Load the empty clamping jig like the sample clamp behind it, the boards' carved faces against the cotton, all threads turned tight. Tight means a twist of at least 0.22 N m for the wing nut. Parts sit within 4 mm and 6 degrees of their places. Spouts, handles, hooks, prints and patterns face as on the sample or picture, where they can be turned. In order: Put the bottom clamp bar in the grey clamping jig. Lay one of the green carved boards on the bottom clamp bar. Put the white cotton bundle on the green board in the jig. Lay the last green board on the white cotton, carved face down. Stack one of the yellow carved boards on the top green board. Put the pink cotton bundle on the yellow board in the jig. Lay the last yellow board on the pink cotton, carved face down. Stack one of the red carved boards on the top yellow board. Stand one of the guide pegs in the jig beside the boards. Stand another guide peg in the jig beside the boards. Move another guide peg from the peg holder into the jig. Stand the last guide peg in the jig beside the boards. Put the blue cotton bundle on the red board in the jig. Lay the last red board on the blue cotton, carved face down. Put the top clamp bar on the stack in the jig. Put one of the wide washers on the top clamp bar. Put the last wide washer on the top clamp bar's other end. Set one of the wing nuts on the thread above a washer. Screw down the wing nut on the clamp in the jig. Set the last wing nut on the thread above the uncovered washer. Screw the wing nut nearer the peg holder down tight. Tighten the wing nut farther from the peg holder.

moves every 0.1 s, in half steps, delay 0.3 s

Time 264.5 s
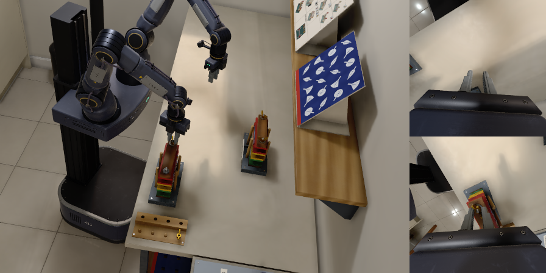C546 R519837552500600500594500465023e458729550 L559827641500600500560500580024e512731692

R497490500501400499500
R497496500501386499500
R497498500500384500500
R499498501500382500500
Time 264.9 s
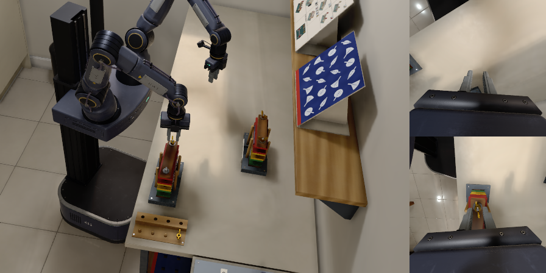C546 R519835552500600500598500520023e456729548 L559827641500600500560500580024e512731692

R500498500500382500500
R499498499500382500500
R497500500500384500495
R499500501501384499500e496512477
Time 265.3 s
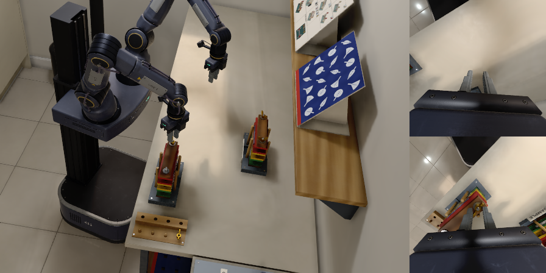C546 R519834552500600501551500586023e455731545 L559827641500600500560500580024e512731692

R499500501501382499500
R497498500499384499500
R499498501499382499500
R499498501500382500500
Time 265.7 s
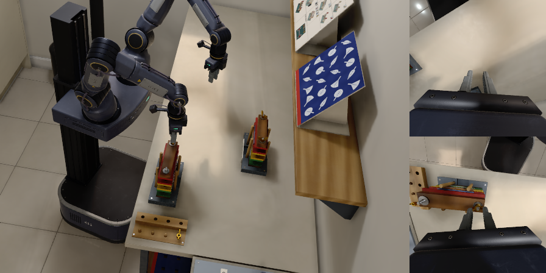C546 R519834552500600501472499596021e455733541 L559827641500600500560500580024e512732692

R497502500500392500500
R497512500500444500500
R499520501500508500500
R499516501500564500500
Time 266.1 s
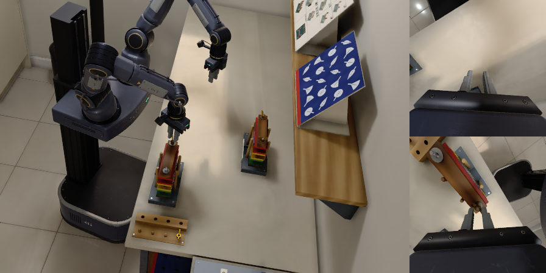C546 R519834552500600500410500544018e454735538 L559827641500600500560500580024e512732692

R497506500500598500500
R499500501500614500500
R499500501500616500500
R499500501500618500500e505492513
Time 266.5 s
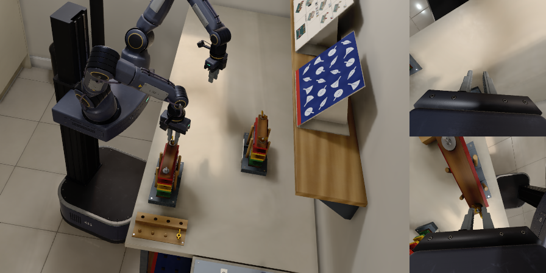C546 R519837552500600500417500555018e456734539 L559827641500600500560500580024e512732692

R499498501500616500500
R499498501500616500500
R499498501500616500500
R497498500500616500500
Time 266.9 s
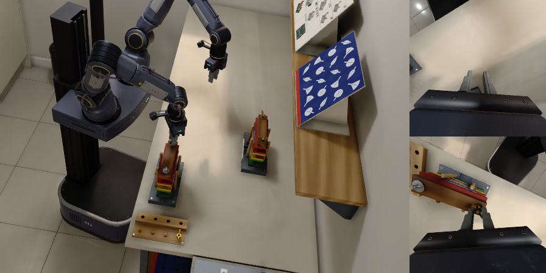C546 R519838552500600500485500599018e457733542 L559827641500600500560500580024e512731692

R497498500500618500500
R497498500500618500500
R497500500500618500500
R499500501500618500500
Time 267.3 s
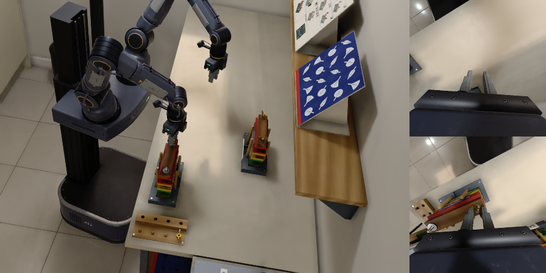C546 R519838552500600500562500578019e458731546 L559827641500600500560500580024e512731692

R499500501500618500500
R499500501501618501500
R497498500500600500505e505498510
R497496500500528500500
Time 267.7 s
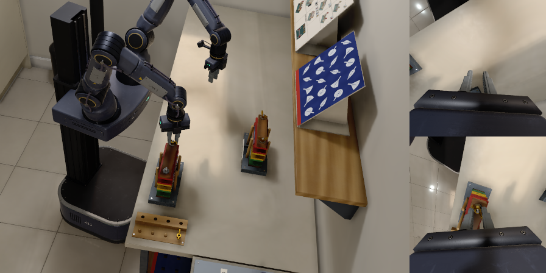C546 R519838552500600500600500506018e459729550 L559827641500600500560500580024e512731692

R497494500500446500500
R499488499500426500500
R500482500500434500500
R499484501500426500500
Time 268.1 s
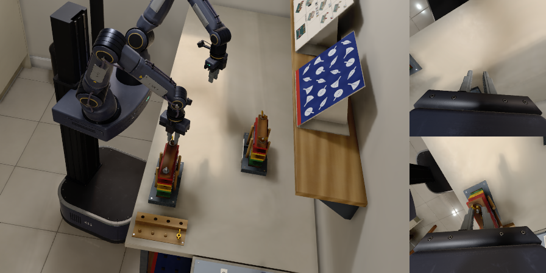C546 R519837552500600501594500465018e458729550 L559827641500600500560500580024e512731692

R499490501500400500500
R497496500501388499500
R497498500501382499500
R497498500499384499500
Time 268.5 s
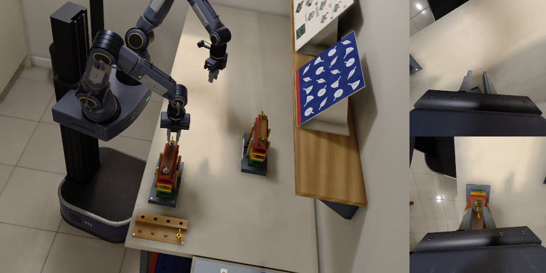C546 R519835552500600500598500520023e457729548 L559827641500600500560500580024e512731692

R499498501499384499500
R499498501500382500500
R499500501500384500495
R499500499500384500500
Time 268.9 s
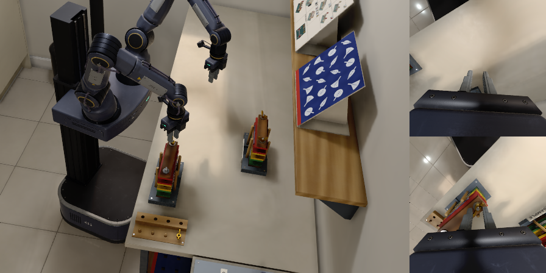C546 R519834552500600500551500586023e455730545 L559827641500600500560500580024e512731692

R497500500500384500500
R497498500500382500500
R499498501500382500500
R499498501501382499500e498514476
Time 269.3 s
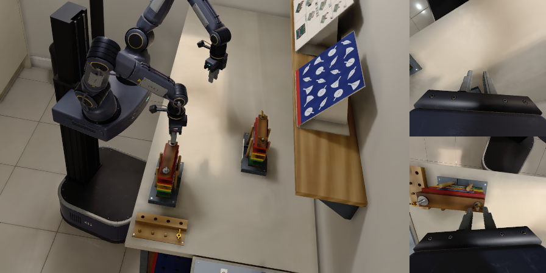C546 R519835552500600500472500596023e455732542 L559827641500600500560500580024e512731692

R499502501501396499500
R497512500500446500500
R497520500499500499500
R499516501500518500500
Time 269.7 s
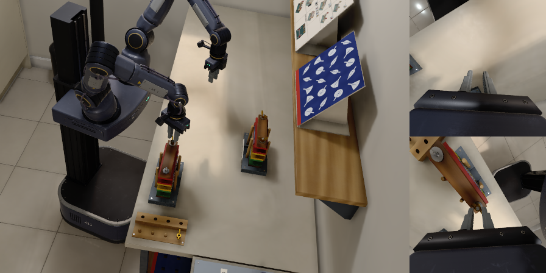C546 R519834552500600501410500544018e454734538 L559827641500600500560500580024e512731692

R499506501500510500500
hold
hold
R497498500500546500500
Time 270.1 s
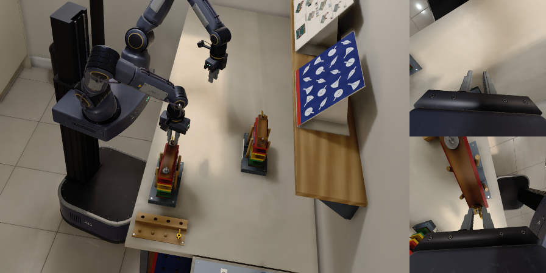C546 R519838552500600501407499537018e456735537 L559827641500600500560500580024e512731692

R497500500500592500500
R499500501500614500500
R499500501500618500497
R499498501500618500496
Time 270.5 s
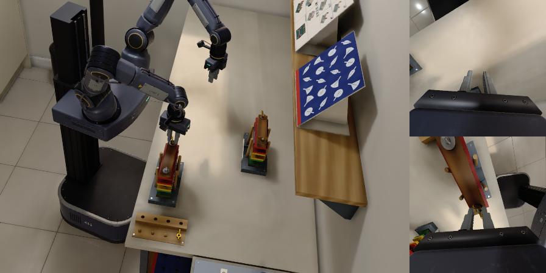C546 R519838552500600500417500555019e456734539 L559827641500600500560500580024e512731692

R497498500500618500509
R499498501500618500500
R497498500500616500500
R499498501500616500500
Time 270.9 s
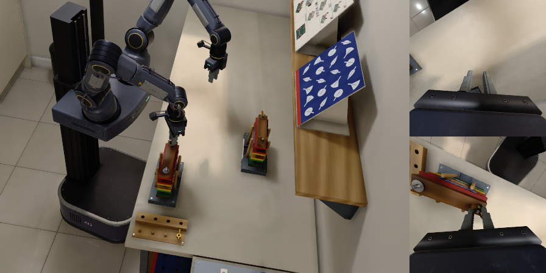C546 R519838552500600500485500599015e457732543 L559827641500600500560500580024e512731692

R497500500501618501500
R497500500501616501500
R497500500500618500500e505496513
R497500500499618501500
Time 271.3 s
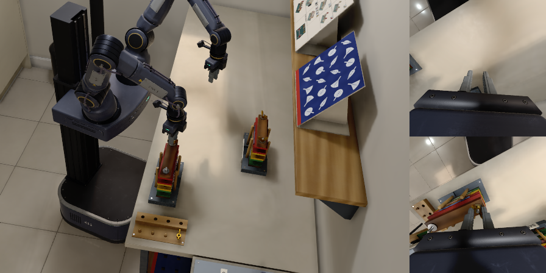C546 R519838552500600500562500578018e458730547 L559827641500600500560500580024e512731692

R497498500500616500500
R497498500500618500500
R497498500500600500505
R499498501500526500500
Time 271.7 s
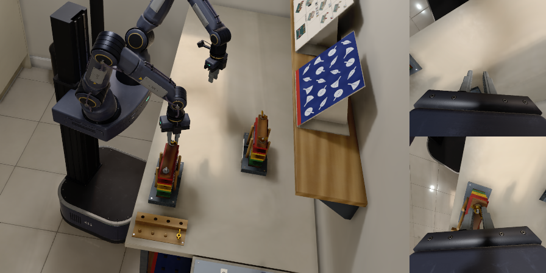C546 R519838552500600500600500506018e459729550 L559827641500600500560500580024e512731692

R499494501500448500500
R499486499500426500500
R499482499500436500500
R497484500500424500500
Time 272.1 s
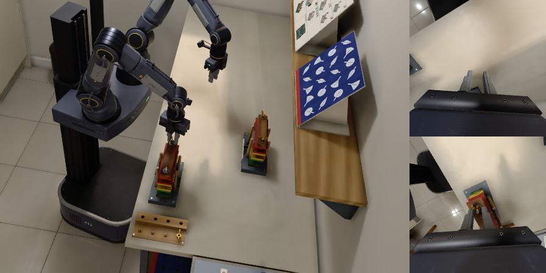C546 R519838552500600500594500465018e459729552 L559827641500600500560500580024e512731692

R499490501500402500500
R499496501500388500500
R500498500501384499500
R497498500501384499500
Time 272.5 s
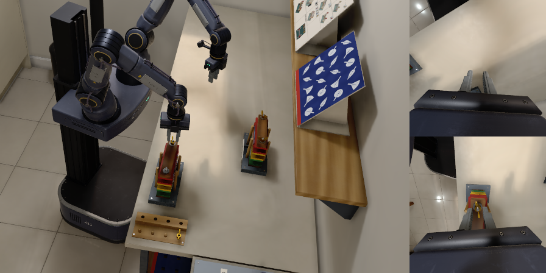C546 R519835552500600500598500521023e457729549 L559827641500600500560500580024e512731692

R497498500499382499500
R497500500499384499500
R499500501500384500495
R499500501500384500500
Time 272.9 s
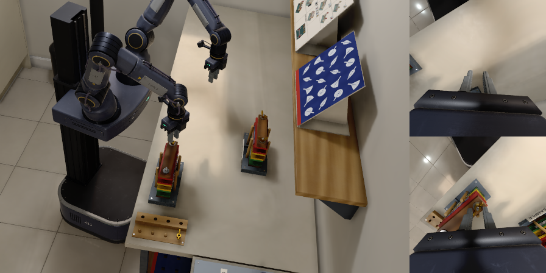C546 R519835552500600501552499586023e456730546 L559827641500600500560500580024e512731692

R499498501500382500500e498512476
R497498500500382500500
R499498499500384500500
R499500501501386499500
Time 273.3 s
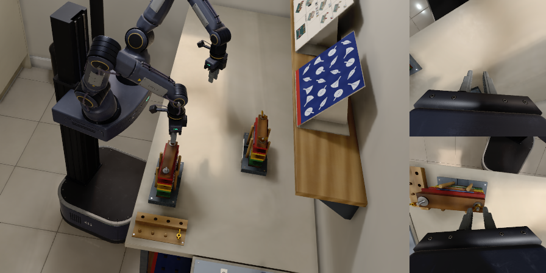C546 R519835552500600500471500596020e455732542 L559827641500600500560500580024e512731692

R499502501501392499500
R497512500500448500500
R497520500500506500500
R499516501500564500500
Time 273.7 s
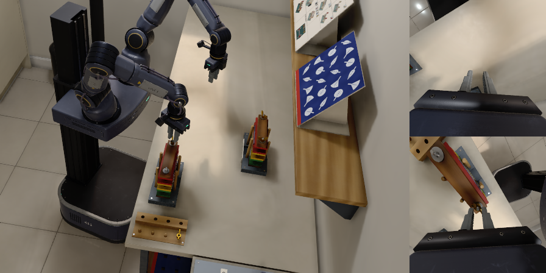C546 R519835552500600501410500544018e455734538 L559827641500600500560500580024e512731692

R499506501500598500500
R499500501499616501500
R499500501499618501500
R499500501500616500500
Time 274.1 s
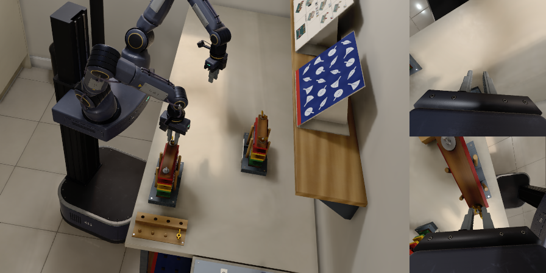C546 R519838552500600501417499555019e457734539 L559827641500600500560500580024e512731692

R499498501500616500500
R497498500500618500500
R497498500500618500500
R497498500500616500500
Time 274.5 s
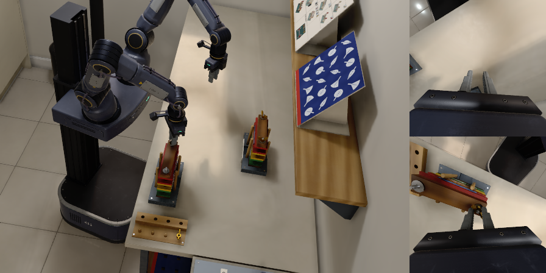C546 R519838552500600501484499599019e458732544 L559827641500600500560500580024e512731692

R497498500499616501500
R499498501499616501500
R500500500500618500500e505496513
R500500500500616500500
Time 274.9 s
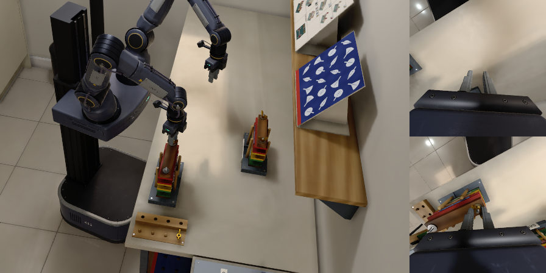C546 R519838552500600501562500578019e458730548 L559827641500600500560500580024e512731692

R497500500500616500500
R497498500500618500500
R497498500500604500504
R499496501500528500500
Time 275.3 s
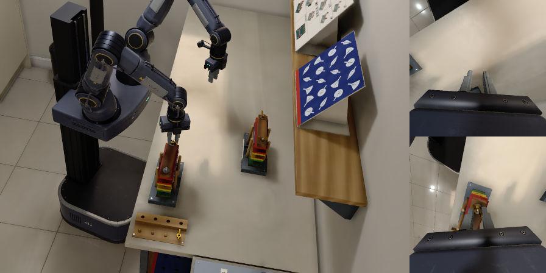C546 R519838552499600501600500508019e459729551 L559827641500600500560500580024e512731692

R499494501499448499500
R497488500499424499500
R497482500500436500500
R497484500500426500500
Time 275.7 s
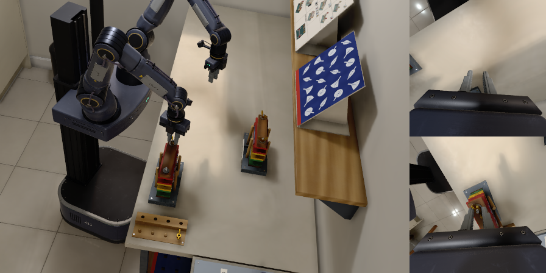C546 R519838552500600501594500465018e459728553 L559827641500600500560500580024e512731692

R499490501500400500500
R497496500500386500500
R500498500500382500500
R499498499500384500500
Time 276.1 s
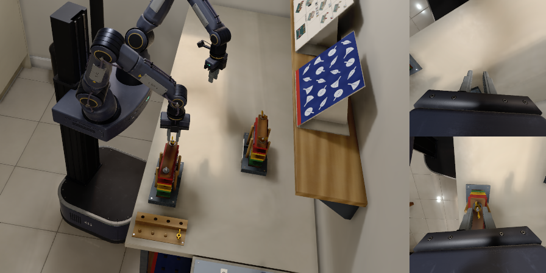C546 R519835552500600500598500519023e457729550 L559827641500600500560500580024e512731692

R497498500500384500500
R497498500501382499500
R499500501501382499495
R499500501500382500500
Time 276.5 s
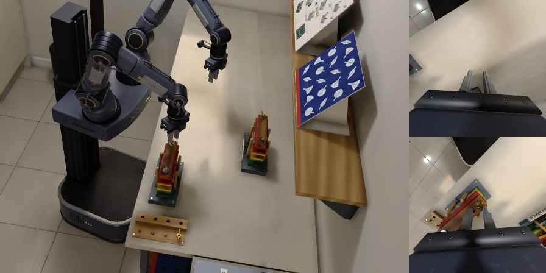C546 R519835552500600500552500585023e456730547 L559827641500600500560500580024e512731692

R499500501500384500500
R499498501500384500500
R497498500499384499500e496512477
R497498500500382497500
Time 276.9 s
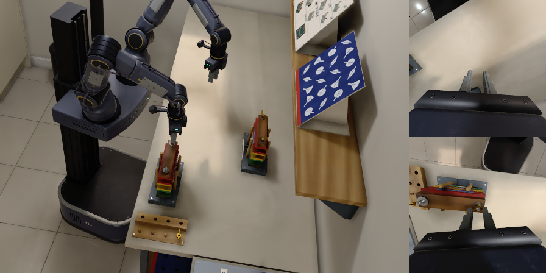C546 R519835552500600500471499596023e456731543 L559827641500600500560500580024e512731692

R497502500501394499500
R499512501500444500500
R499522501500500500500
R499516501500518500500
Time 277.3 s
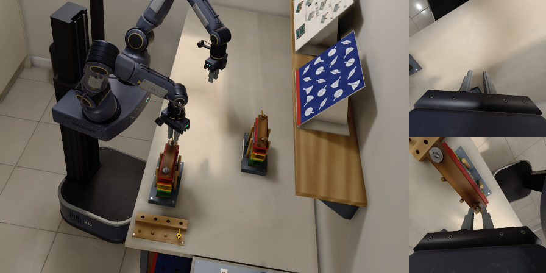C546 R519835552500600500410500544018e454734539 L559827641500600500560500580024e512731692

R497506500500510500500
hold
hold
R499498501500546500500
